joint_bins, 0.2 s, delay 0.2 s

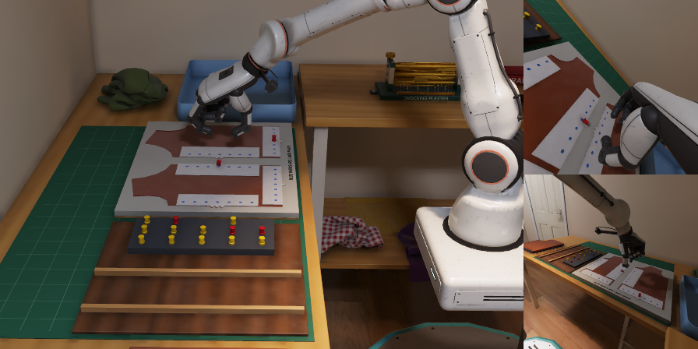R joints 30 15 104 16 27 -58, 641 -289 85, 2 -22 -97, 100 -1 2, 27, tips 22 29 160, 24 94 156, 9 62 105, -14 57 94, -30 55 85. Torso joints 347. Base. Camera 547 1293 785, -1 -89 -46, -100 0 1

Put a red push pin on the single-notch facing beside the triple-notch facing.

129 129 127 133 134 124 24 128 130 129 128 128 128 128 128 128 128 128 128 128 128 128 128 128 128 128
